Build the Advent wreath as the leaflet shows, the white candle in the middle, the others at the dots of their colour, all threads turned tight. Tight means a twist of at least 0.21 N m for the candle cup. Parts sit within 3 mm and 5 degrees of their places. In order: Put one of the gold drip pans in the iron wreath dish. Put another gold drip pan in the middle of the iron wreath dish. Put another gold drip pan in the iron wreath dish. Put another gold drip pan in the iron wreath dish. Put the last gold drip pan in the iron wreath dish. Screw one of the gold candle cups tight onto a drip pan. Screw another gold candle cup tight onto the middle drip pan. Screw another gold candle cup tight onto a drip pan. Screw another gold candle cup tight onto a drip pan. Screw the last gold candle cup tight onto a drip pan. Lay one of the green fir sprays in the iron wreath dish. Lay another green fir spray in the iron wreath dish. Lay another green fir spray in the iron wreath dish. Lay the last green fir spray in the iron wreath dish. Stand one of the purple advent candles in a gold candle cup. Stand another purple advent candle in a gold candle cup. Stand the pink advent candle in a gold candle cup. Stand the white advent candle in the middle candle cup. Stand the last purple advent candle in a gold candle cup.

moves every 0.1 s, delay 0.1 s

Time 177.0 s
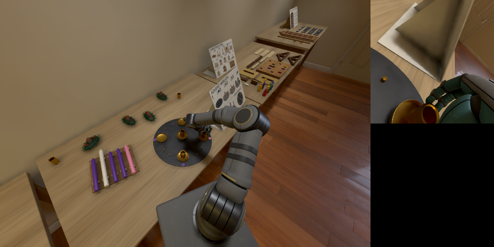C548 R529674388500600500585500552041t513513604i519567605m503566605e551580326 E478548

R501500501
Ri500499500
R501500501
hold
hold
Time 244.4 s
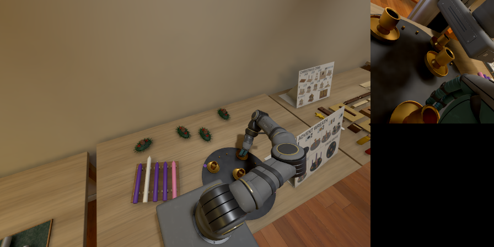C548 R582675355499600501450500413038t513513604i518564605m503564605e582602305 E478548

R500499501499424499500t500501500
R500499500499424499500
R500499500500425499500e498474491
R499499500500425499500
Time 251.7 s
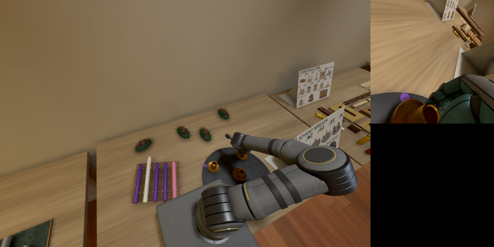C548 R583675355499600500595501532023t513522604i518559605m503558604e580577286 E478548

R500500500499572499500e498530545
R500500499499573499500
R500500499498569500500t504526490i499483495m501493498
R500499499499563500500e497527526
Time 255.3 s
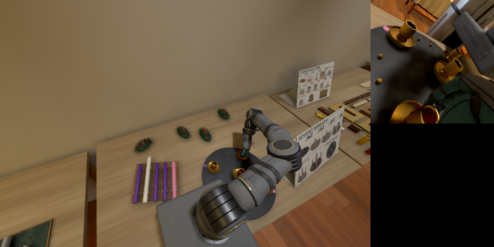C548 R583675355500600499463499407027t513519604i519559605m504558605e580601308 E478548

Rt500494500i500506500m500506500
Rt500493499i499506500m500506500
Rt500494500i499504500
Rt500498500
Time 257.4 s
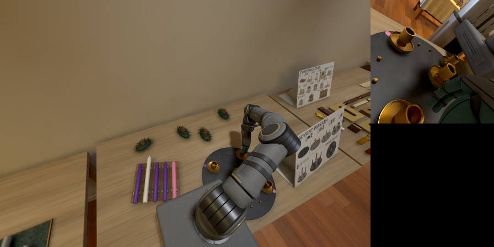C548 R579668358500600500474500403040t512512604i517565605m504565605e570587315 E478548

R440485531500455500500
R439484531500454500500
R438484530500454500500
R438484529500454500500
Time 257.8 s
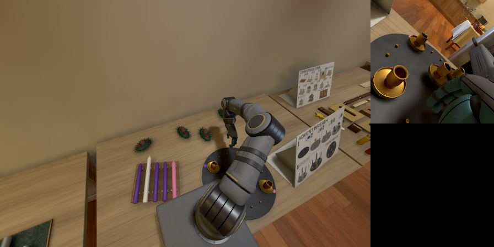C548 R561663367500600500521500402040t512512604i517565605m504565605e560584322 E478548

R438485528500454500500
R437486528500454500500
R437488528500455500500
R437490528500455500500
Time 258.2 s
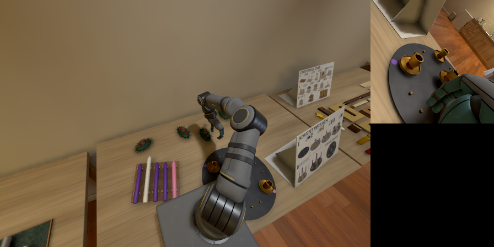C548 R542658377500600500566500425040t512512604i517565605m504565605e548582327 E478548

R437493528500454500500
R437498529500454500500
R438504530501454500500
R439510530501455501500
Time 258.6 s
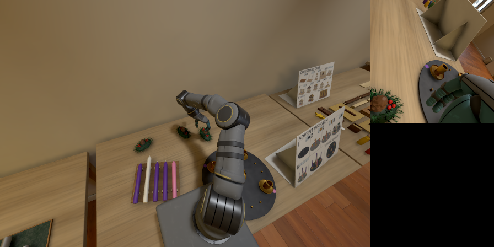C548 R522656386500600499594499466040t512512604i517565605m504565605e537582331 E478548

R444516529501458501500
R450522527500462501500
R462524522500471500500
R474524516500479500500
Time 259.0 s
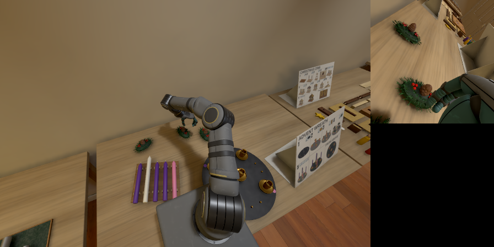C548 R504660395500600499599500512040t512512604i517565605m504565605e527586334 E478548

R486517510
hold
R499503502501498501500
hold
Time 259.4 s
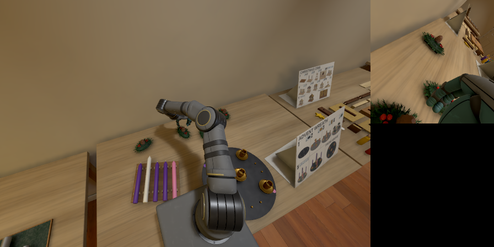C548 R497666399501600499595500530040t512512604i517565605m504565605e523591336 E478548

R501500500
hold
R500504500
R501511500
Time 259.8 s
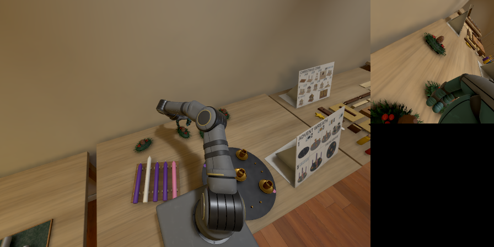C548 R497666399500600500595500531040t512512604i517565605m504565605e523590336 E478548

R501519501
R501524501
R501525500t500506500i500495500m500495500
R501522500t500512500i500489500m500489500
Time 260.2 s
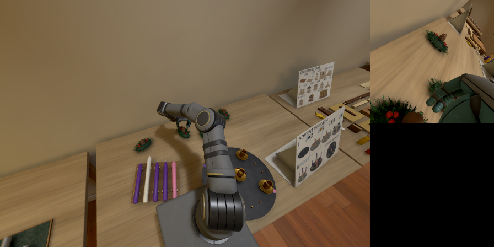C548 R497671399500600500595500531040t512512604i517565605m504565605e522593336 E478548

R501517500t500512500i500488500m500489500
R501510500t500503500i500497500m500498500
Rt501505499i500497499m500499500
Rt502512497i500493498m500498499
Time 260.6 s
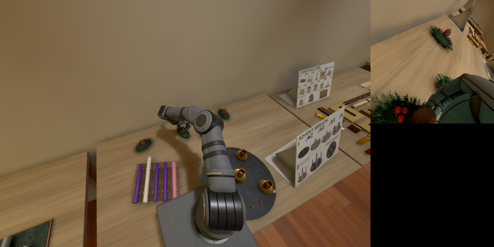C548 R497677399500600500595500531022t512521605i517556606m504556605e522596337 E478548

Rt502520494i500488496m500494498
Rt502518494i500488496
Rt502518494i499485495m500495498
hold
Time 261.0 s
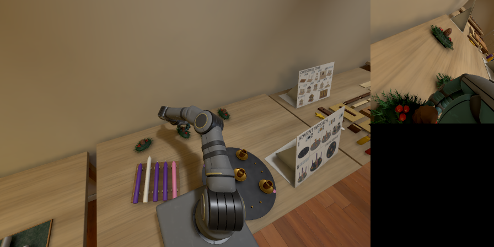C548 R497678399500600500595500531018t512524604i518556605m503554604e522596337 E478548

hold
hold
hold
R501500499
hold
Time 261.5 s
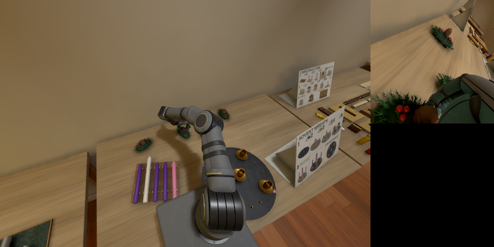C548 R497678399500600500595500531018t512525604i517556605m503554604e522596337 E478548

hold
hold
hold
R502489499500501500500
R506478496500503500500
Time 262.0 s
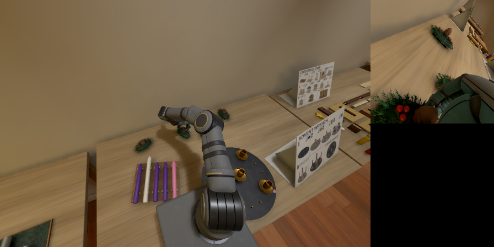C548 R498678399500600500595500531018t512525604i517556605m503554604e522596337 E478548

R518465488500510500500
R531457478500518500500
R543453469500526500500e533463485
R550452462499531500500e537462481
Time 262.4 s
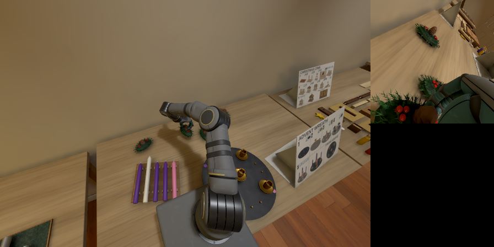C548 R503667395500600500598500519018t512525604i517556605m503554604e526589335 E478548

R554453458499534500500e538463476
R556454455499536499500
R556457452499538499500
R557460450499539499500
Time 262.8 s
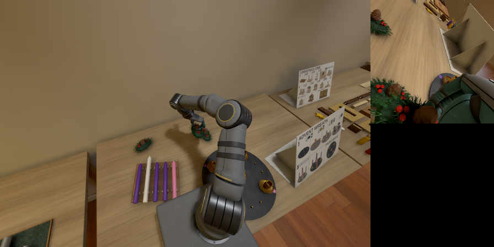C548 R520653382500600501599501483018t512525604i517556605m503554604e538577328 E478548

R557465448499539500500
R557469445499539500500
R556475442499539500500
R555480439499538500500e515470451
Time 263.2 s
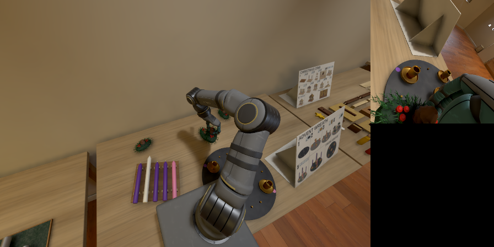C548 R538642366500600501583501445018t512525604i517556605m503554604e547565316 E478548

R554488437498537500500
R553495434498535500500
R550503433499533500500
R547510432499530499500
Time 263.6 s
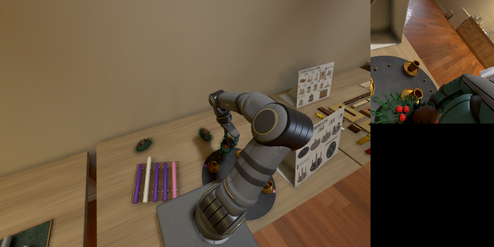C548 R555638346500600500556501417018t512525604i517556605m503554604e550556300 E478548

R544518431499527499500
R542525432499524500500
R538531433499521500500
R535536434499519500500e509500482
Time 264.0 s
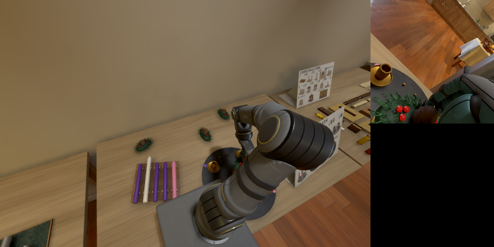C548 R569644325500600500529500404018t512525604i517556605m503554604e547551288 E478548

R531542436500516500500
R529545438500514500500
R524546444500511500500
R519543452499508499500
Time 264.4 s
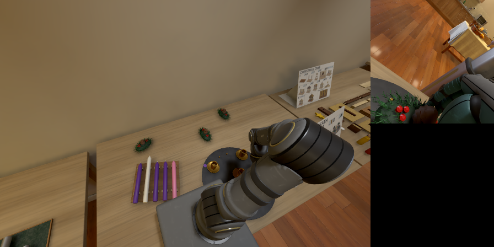C548 R579657304499600500512500401018t512525604i517556605m503554604e551551283 E478548

R514536463499505499500
R509528474500503499500
R505518485
R502509493500501500500
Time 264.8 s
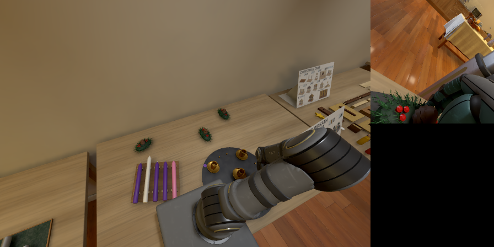C548 R583669292500600500506500400018t512525604i517556605m503554604e559556281 E478548

hold
hold
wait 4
R499500502
hold
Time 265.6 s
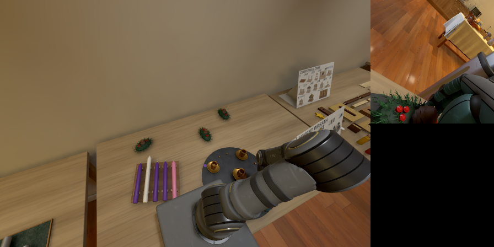C548 R584670291500600500505500400018t512525604i517556605m503554604e561557281 E478548

hold
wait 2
R499500500500501500500
R498502501500502500500
R497505501500503500500
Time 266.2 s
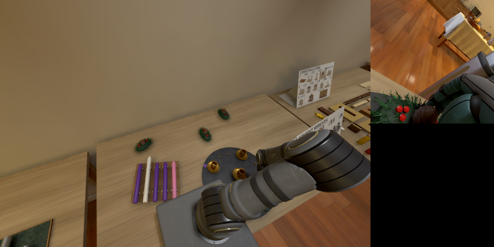C548 R584670291500600500505500400018t512525604i517556605m503554604e561557281 E478548

R498506501
R499507501
R500507501
R499507501
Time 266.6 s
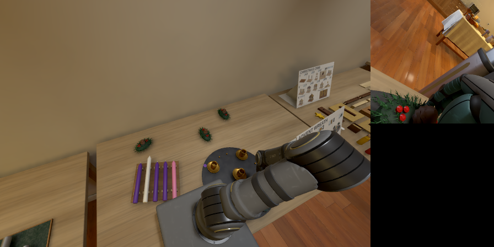C548 R583672291500600500502500400018t512525604i517556605m503554604e563558282 E478548

R500507501
R500507501
R500508500
R499506500e507505499
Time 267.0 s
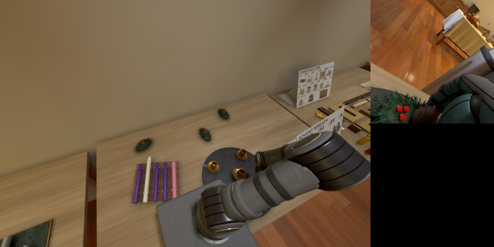C548 R583675292500600500502500400018t512525604i517556605m503554604e565559282 E478548

hold
hold
hold
hold
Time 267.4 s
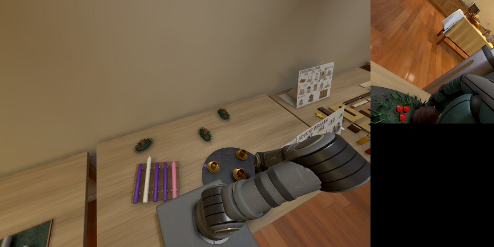C548 R583676292500600500502500400018t512524604i517556605m503553604e566561282 E478548

Rt501511497i500491498m500498500
R500500500t500502500i500499500m500499500
Rt500499500i500501500m500501500
R500499500t500499500i500502500m500502500
Rt500499500i500502500m500503500
Rt500498500i500503500m500503500
Rt501494500i500506500m500506500
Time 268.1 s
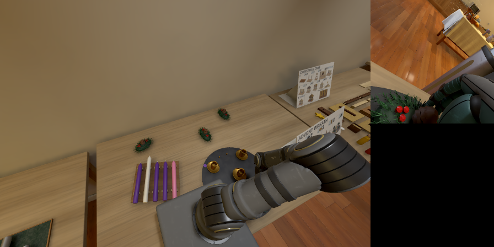C548 R583675291500600500502500400023t512521604i517558605m503556604e566560282 E478548

Rt501493500i500505500m500506501
Rt501495500m500506501
Rt500498500
R499494501
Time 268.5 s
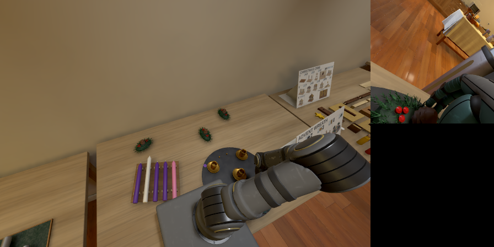C548 R583675291500600500502500400035t513515604i518563605m503562605e566560282 E478548

R499483501
R499471511500496500500t500498500i500502500m500503500
R498463527500488500500
R494463547500478500500
